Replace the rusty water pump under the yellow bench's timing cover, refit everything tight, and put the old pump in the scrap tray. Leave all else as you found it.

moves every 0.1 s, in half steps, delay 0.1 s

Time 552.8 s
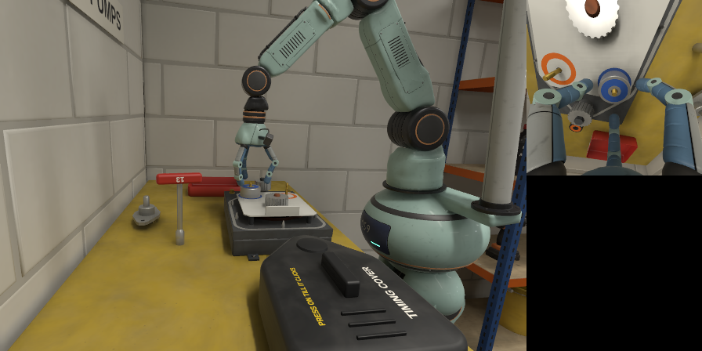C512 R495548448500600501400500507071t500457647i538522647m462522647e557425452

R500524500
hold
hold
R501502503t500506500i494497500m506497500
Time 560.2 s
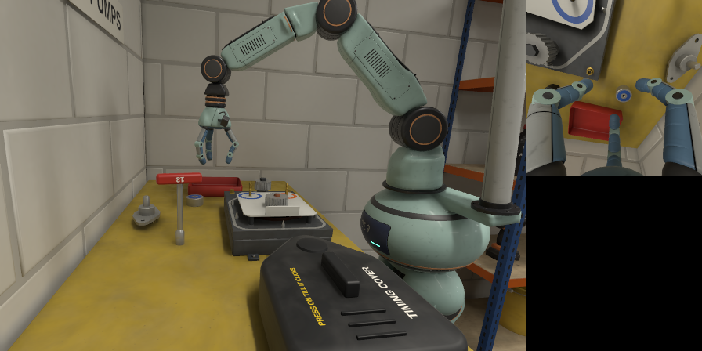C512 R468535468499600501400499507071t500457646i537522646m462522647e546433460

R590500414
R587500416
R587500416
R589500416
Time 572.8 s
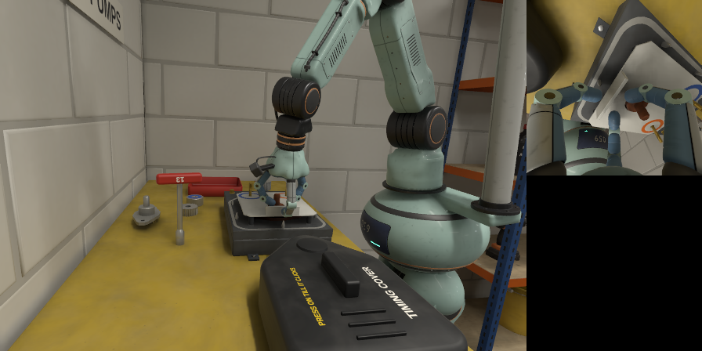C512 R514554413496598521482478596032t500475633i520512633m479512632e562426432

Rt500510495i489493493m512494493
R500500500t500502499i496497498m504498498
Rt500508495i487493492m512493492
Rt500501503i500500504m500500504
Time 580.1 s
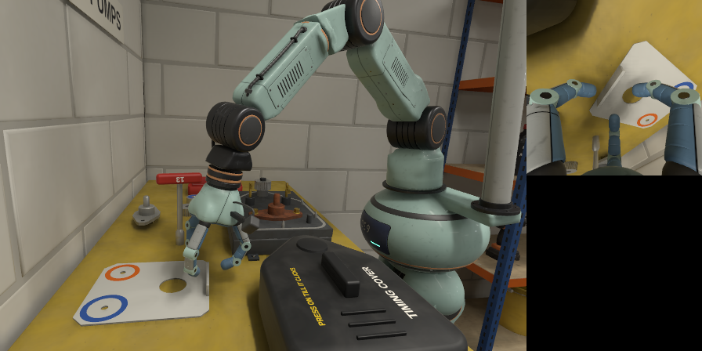C512 R478563372482598498406482471057t500464637i532518638m468519639e545448416

R499388502512444494500
R500384500511440495500t500499501
R497384505509438494500
R485398526510434492500t500499501
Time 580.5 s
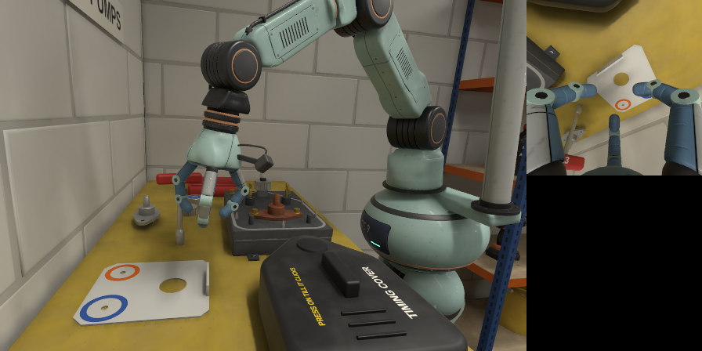C512 R478538372486599498427489433057t500464638i532518639m468519639e550440421

R470420555510428492500
R453450582509430494500
R445478598507436493500
R444494602507440493500
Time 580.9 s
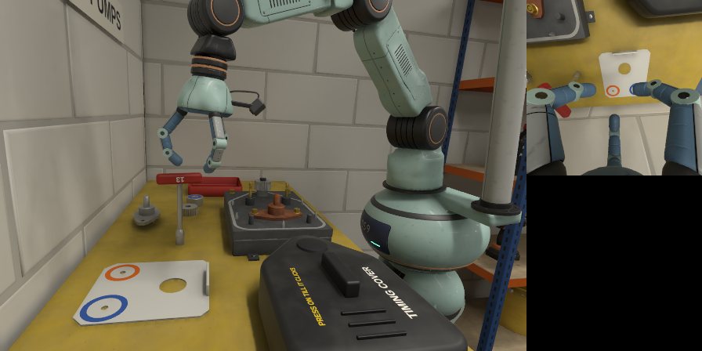C512 R470523385492600499469497405058t500463638i532518639m468519639e547439428

R441496603506438495500
R445502598503438495500
R453514586503440495500
R469528556503450495500
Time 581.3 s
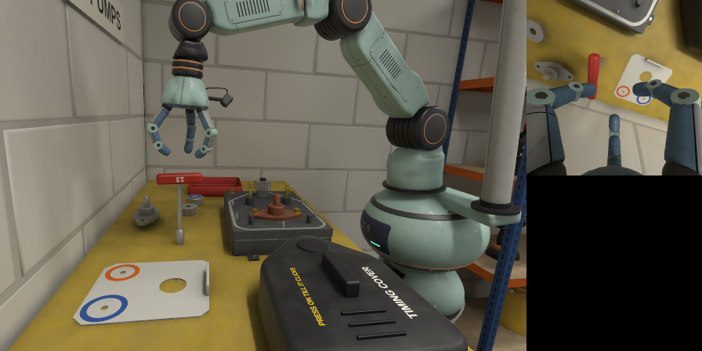C512 R458523407498600500515500401058t500463638i532518639m468519639e539443436

R487538523502466497500
R498528503501482498500
hold
hold
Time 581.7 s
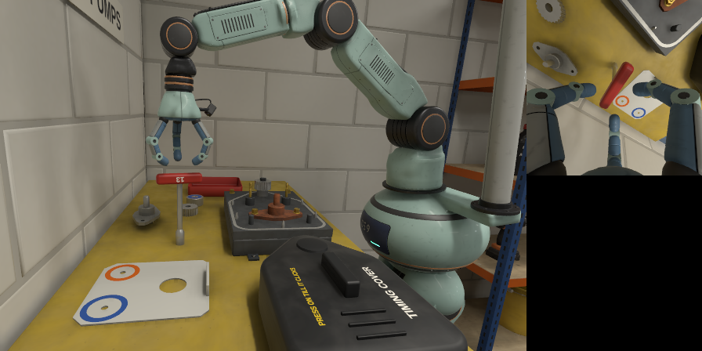C512 R456529413500600500537500407058t500463638i532518639m468519639e536447437

hold
hold
Rt500494504i505503504m495503504
Rt500479509i517510509m482510509
Rt500466509i528516509m472516509
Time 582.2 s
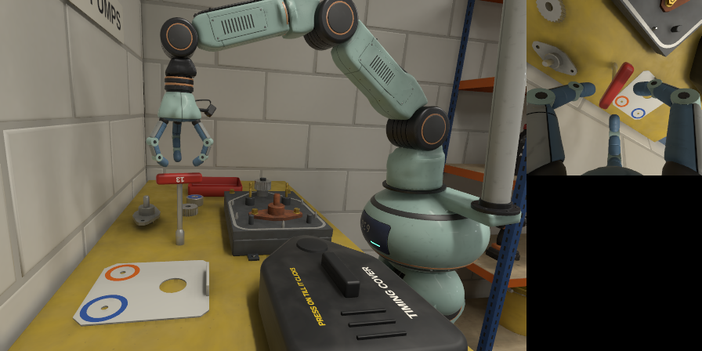C512 R456529413500600500537500407071t500456643i538522643m463522643e537446437

Rt500463504i532518504m468518504
Ri524514500m476514500
Rt500487498m487507498
hold
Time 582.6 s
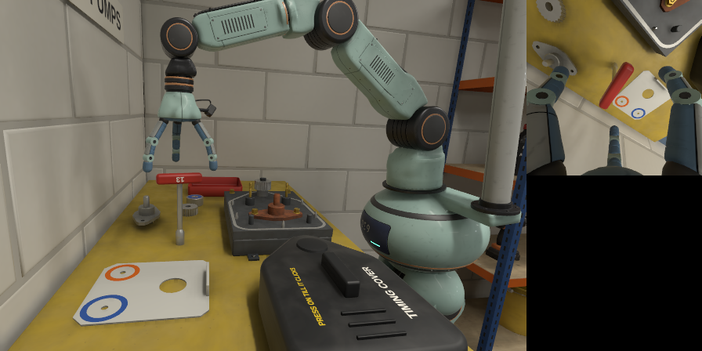C512 R456529413500600500537500407142t500420647i571540647m430541647e537446437

Rt500498499
hold
R500508500
R500528500
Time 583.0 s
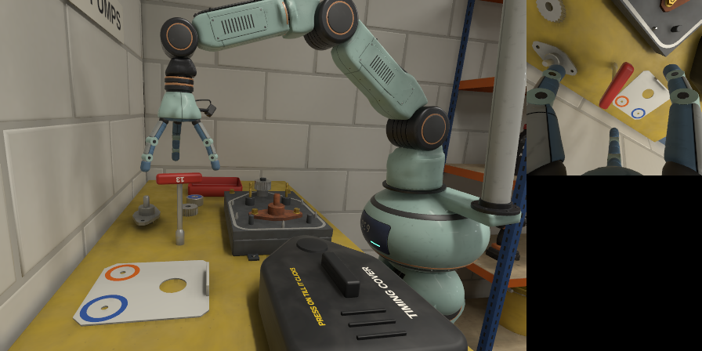C512 R456529413500600500537500407142t500418646i572541647m429541647e536447437

R500548500
R500566500
R500572500
R500574500
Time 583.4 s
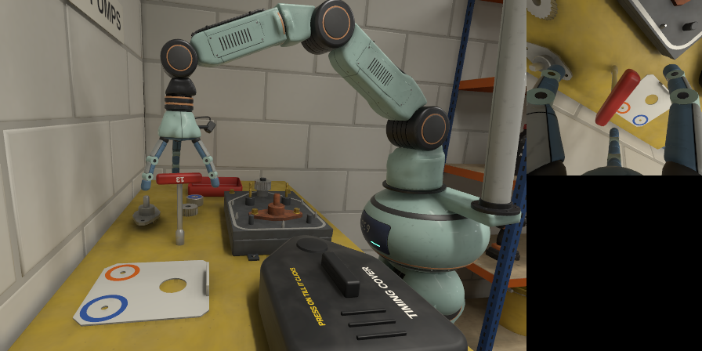C512 R456543413500600500537500407142t500418646i572541647m429541647e534451436

R499570502
R501560503
R500544500
R500530500
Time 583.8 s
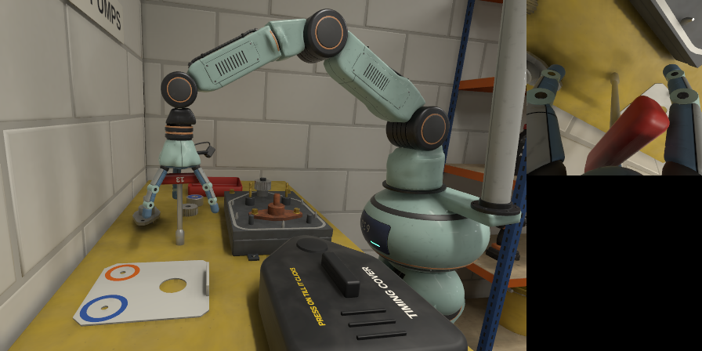C512 R456555413500600500537500407142t500418646i572541647m429541647e531456435

R500518500
hold
hold
hold
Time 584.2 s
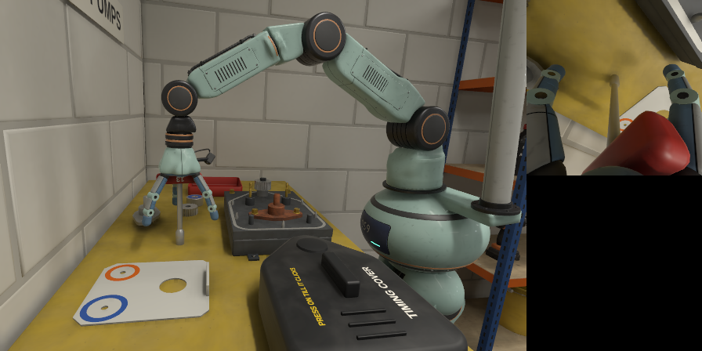C512 R456557413500600500537500407142t500418646i572541647m429541647e530456435

Rt500506501i499500499m503498500
Rt500514504i492496502m511494503
Rt500535508i476486507m524487506
Rt500535506i477486506m524487505
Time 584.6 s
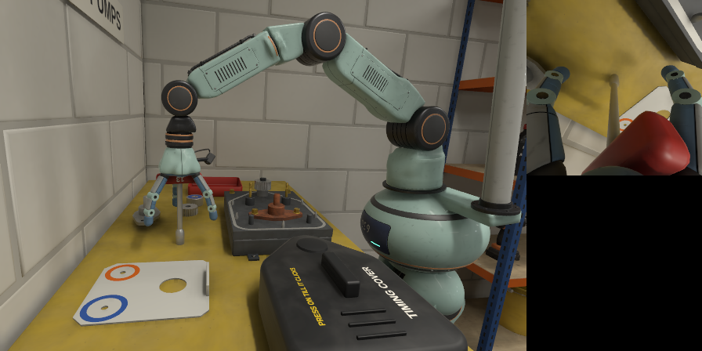C512 R455557413500600500537500407125t500433650i564537649m439535650e530456435

Rt500527503i476486504m524486503
Rt500513499i480489501m521488500
Rt500508498i484491499m516490498
Rt500508497i488493498m512493497
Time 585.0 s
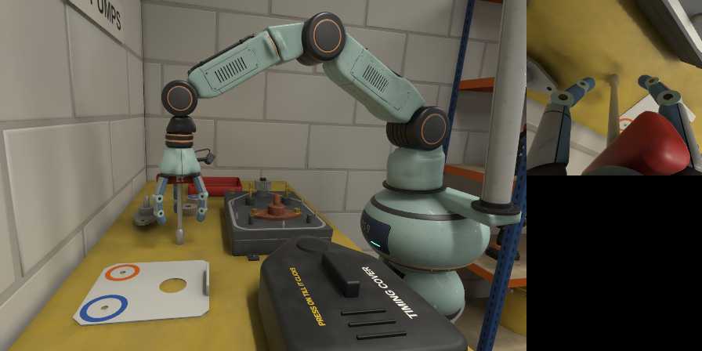C512 R455557413500600500537500407069t500460653i539523653m464521652e530456435

Rt500511495i491495497m508495496
Rt500510495i493496497m507496496
Ri493496496m505497497
Ri494496496
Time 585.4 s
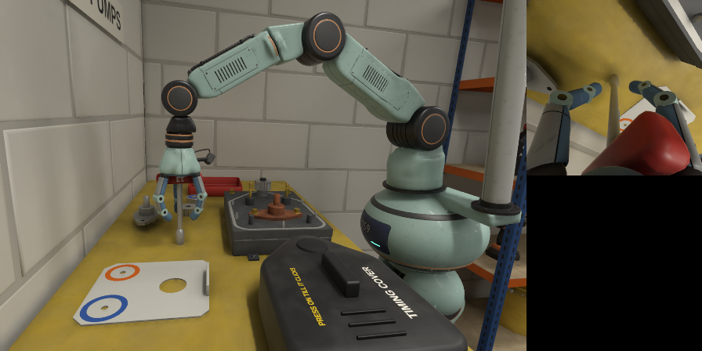C512 R455557413500600500537500407042t500473647i527516649m476514647e530456435

Rt500508499i488493497m507496499
Rt500513500i487492499m511494500
Rt500512500i489493500m511494500
Rt500510500i495497500m510494500
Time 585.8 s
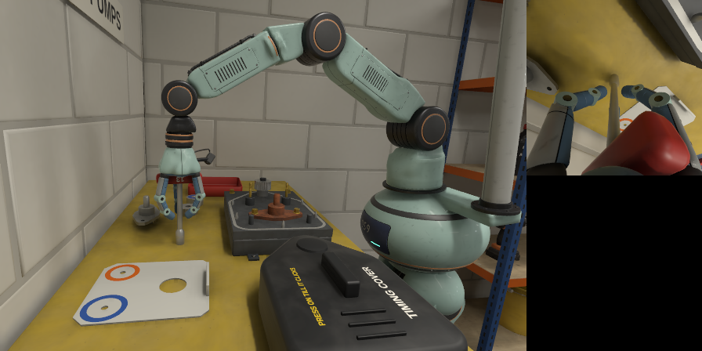C512 R455557413500600500537500407018t500484647i514508647m484509647e530456435

Ri495497499m505497499
Rt500502499i496498498m503498498
Rt500506496i490495495m507496495
Rt500510494i486492492m512493492
Rt500511494i485492491m513492492
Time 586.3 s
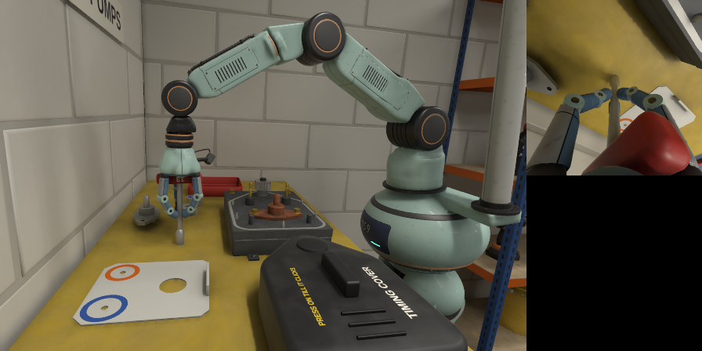C512 R456558413500600500537500407007t500489646i510506646m490506645e530456435

hold
Ri487492492
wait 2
R500478500500516500500t500515492i480489487m518490488
R500452500500536500500t500517490i478488484m520489486
R500416500500560500500m520488486
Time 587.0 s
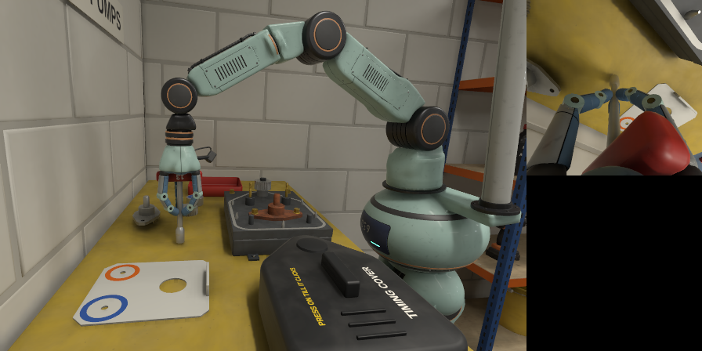C512 R455553413500600501524501403006t500489646i510505646m490505645e531454436

R500392500500576500500
R500374500500588500500i478487484
R503376499500590500500
R504376501500592500500
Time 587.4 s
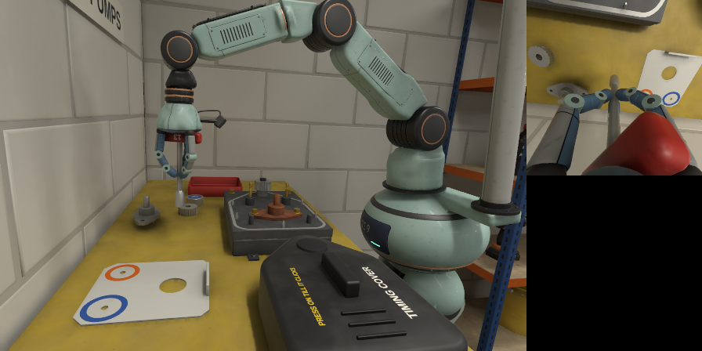C512 R456531413500600501470501405006t500489646i510505646m490505645e536448437

R513386502500594500500
R542410509500598500500
R578442517500600500500
R605472524500598500500
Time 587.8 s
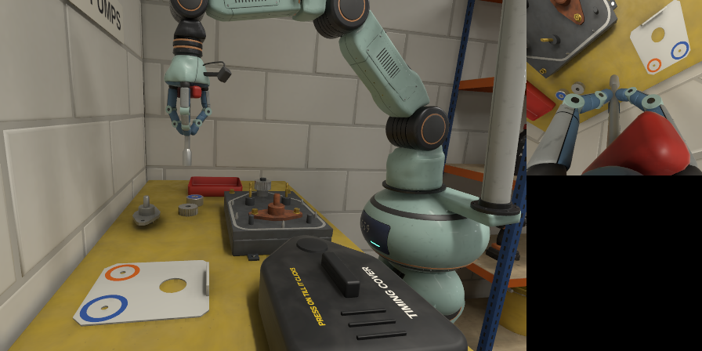C512 R465508415499600501410500457006t500489646i510505646m490505645e547434440

R618490525498596499500
R622498528498594499500
R621500529498592499500
R619500528500590500500
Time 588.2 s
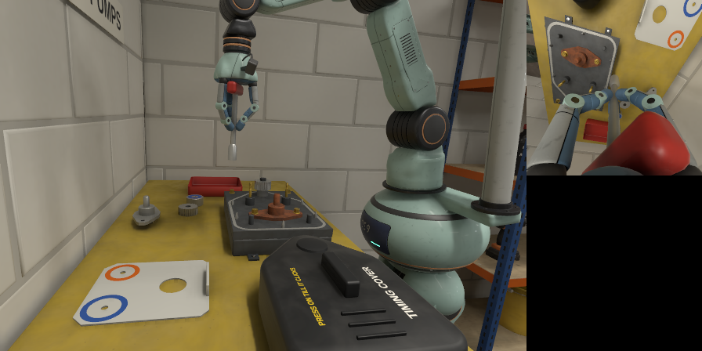C512 R491507421499600500404499527006t500489646i510505646m490505645e571418447

R620498527501590498500
R623500526499594497500
R616508526498596499500
R587538521498598499500
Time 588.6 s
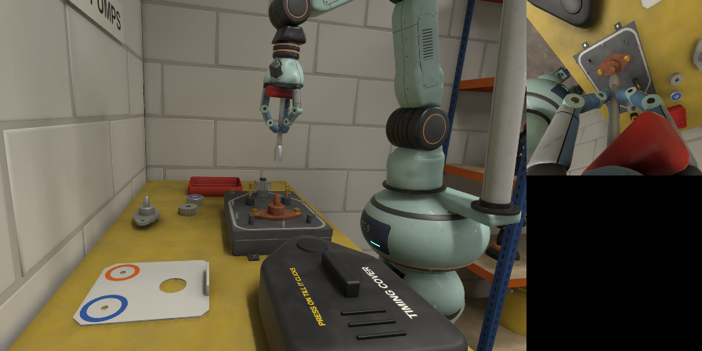C512 R518508427499600501444499583006t500489646i510505646m490505645e593411454

R559572514499600497500
R528598505499596497500
R506606502500586500500
R500588500500566500500
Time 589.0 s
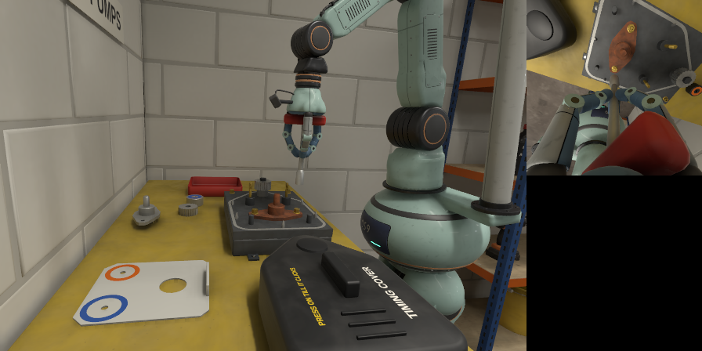C512 R526528429500600501512499599006t500489646i510505646m490505645e590412453

R500560500500546500500
R500528500499524502500
R500508500499508502500
hold
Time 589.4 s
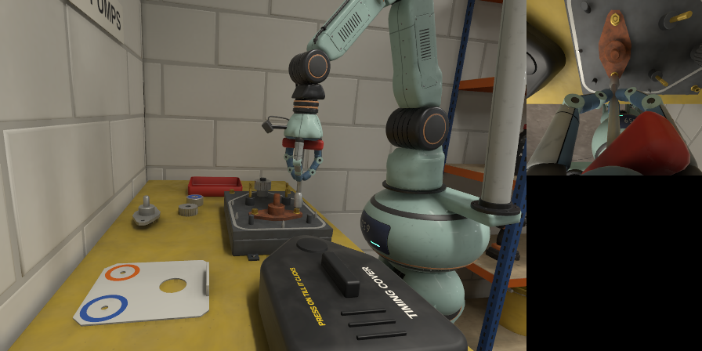C512 R526536429500600501534499594006t500489646i510505646m490505645e584413451

hold
R497502501
R496504499
R496504499
hold
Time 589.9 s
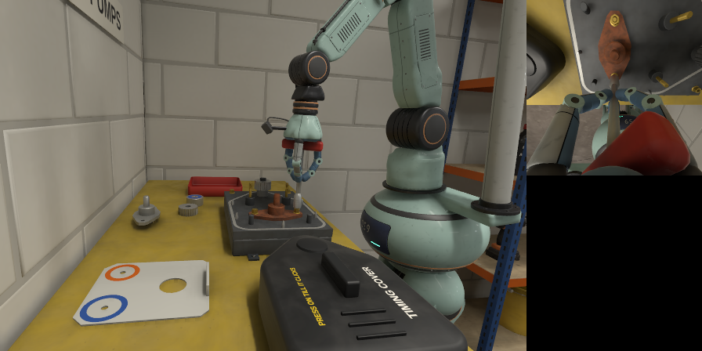C512 R525537428500600501534500594006t500489646i510505646m490505645e583414451

R500504500
R502508501
R500508500
R500508500
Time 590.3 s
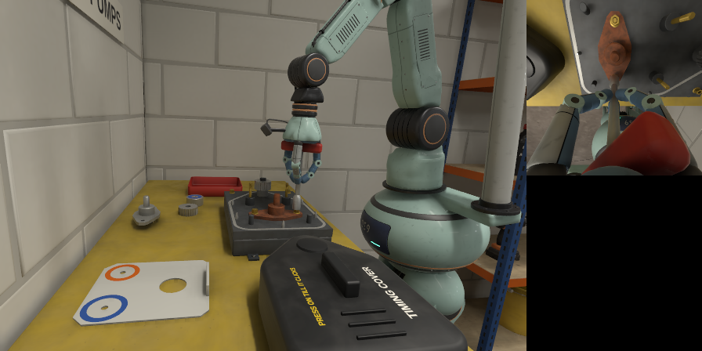C512 R525538428500600501533500594006t500489646i509505646m490505645e582414450

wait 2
R500500500
R502492501
R502490501
hold
